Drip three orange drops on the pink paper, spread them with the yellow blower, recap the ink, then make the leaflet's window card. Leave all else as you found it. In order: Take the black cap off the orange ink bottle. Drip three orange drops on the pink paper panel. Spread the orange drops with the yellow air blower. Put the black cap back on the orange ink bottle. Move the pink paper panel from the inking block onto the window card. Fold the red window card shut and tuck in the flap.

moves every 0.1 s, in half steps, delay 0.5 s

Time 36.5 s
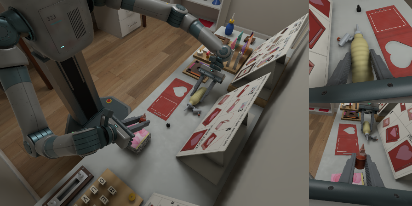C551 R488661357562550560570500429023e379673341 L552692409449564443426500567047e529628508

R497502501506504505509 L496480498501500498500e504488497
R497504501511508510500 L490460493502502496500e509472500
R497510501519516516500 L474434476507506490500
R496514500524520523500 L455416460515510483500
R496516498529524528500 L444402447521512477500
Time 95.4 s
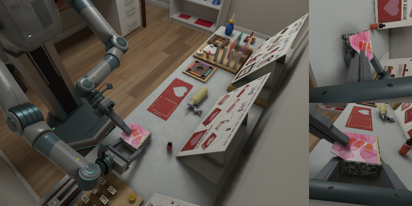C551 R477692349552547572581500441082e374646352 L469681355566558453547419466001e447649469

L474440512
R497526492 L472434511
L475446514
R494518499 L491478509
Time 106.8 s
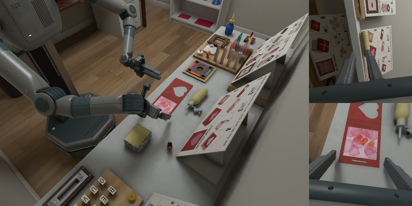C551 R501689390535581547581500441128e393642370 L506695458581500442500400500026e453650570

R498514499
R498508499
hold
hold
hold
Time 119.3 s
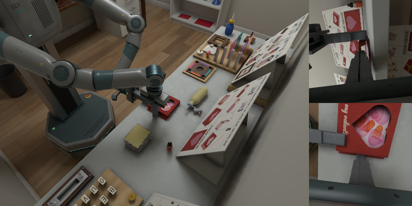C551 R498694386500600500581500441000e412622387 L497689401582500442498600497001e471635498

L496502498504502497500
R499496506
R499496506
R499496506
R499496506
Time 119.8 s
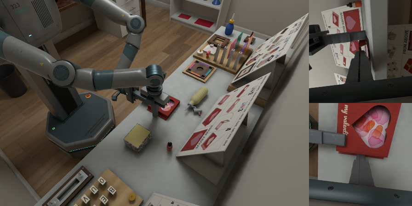C551 R498695386500600500581500441000e412622387 L497689401582500443499600498001e471635498

R501496507
hold
R501496507
hold
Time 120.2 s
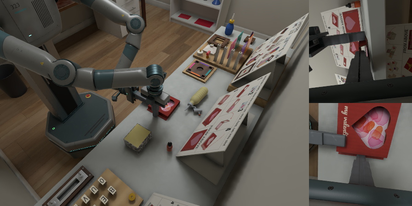C551 R498694386500600500581500441000e413622387 L497690401582500442500600499001e471635497

L496500500
L496500500501502498500
hold
L496502498503502499500
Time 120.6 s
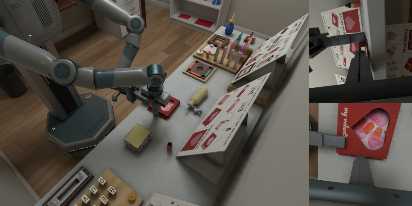C551 R498694387500600500581500441000e413621388 L497690401582500442500600499001e471635497

L496502498503502499500
hold
hold
R496496500 L496502498500502500500
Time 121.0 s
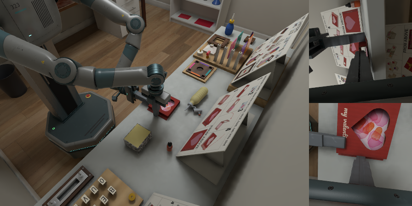C551 R499694387500600500581500441000e413621389 L497690401582499443500600499001e471635497

R491494496
R487490489 L496500498
R485482486 L496498498
R484472483e491506482 L496494500
R485466486 L497490501
R487472489 L497490501500500500500
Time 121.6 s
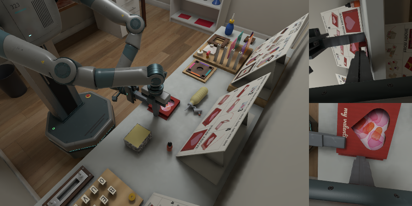C551 R499694387500600500581500441000e413621389 L497690401582499443501600500001e471635497

hold
hold
hold
hold
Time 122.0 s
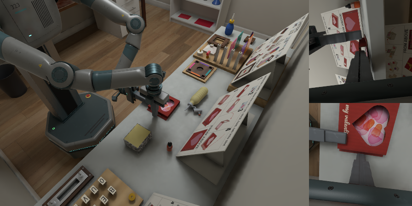C551 R497692385500600500581500441000e411622385 L496690401581500442501600500001e471635497

R497484501 L499500502
R497470501 L499504502
R497462501
R496466500 L498502499500500500510
R496478500 L498500499500500500508
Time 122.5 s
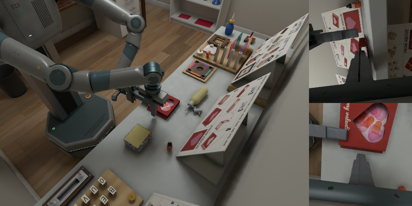C551 R496689384500600500581500441000e410623383 L496689401581500442500600500001e471634498

R496486500500500500510
R496490500504500497507 L496500500
R496486500508500493504 L494498504
R493476496517500488500 L487498509
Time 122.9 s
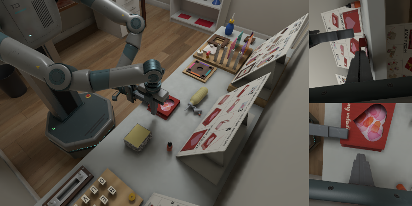C551 R496686384500600500581500441000e411622382 L497690401581500442501600500001e471635498

R492466494524500483516 L479498514
R491458491528500480500 L470498521
R491456491531500478510 L461494525
R488454492531500478500 L455488531
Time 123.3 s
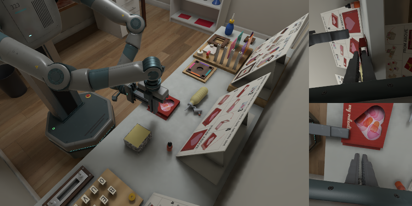C551 R496683384500600501581500441004e410621381 L497690401581500442500600500008e471635498

R488454492531500478511 L453482532
R491452491531500478500 L456474530
R491454491529500479504 L462470528500500500540
R493462492525500481500 L471468521498500499540
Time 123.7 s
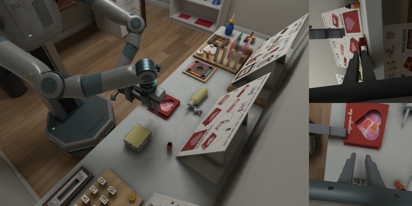C551 R495678383509599512581500441025e405625373 L494690403581500442500600500008e471636499

R494472495518500487500 L479472516498500499533e507488504
R496482498511500492500 L487480509
hold
hold
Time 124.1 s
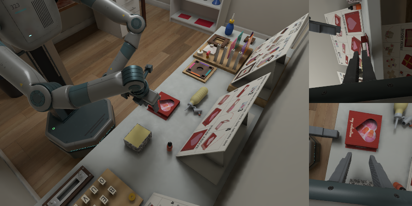C551 R494671381521593529581500441046e397630364 L486688408581500442500600500008e471636501

hold
hold
hold
hold
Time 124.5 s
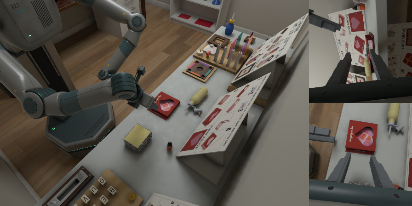C551 R493666380529587540581500441050e393632360 L482683411581500442500600500050e473635503

hold
hold
hold
hold
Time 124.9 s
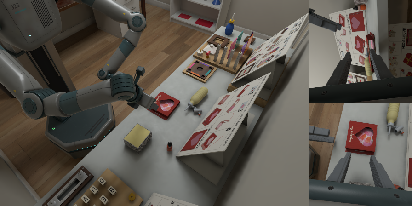C551 R493665380530587540581500441050e392633360 L482683411581500442500600500050e473634502

hold
hold
hold
hold
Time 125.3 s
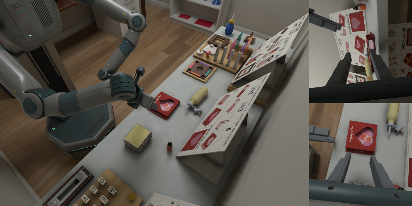C551 R493665380530587540581500441050e392633360 L482683411581500442500600500050e473634502

done
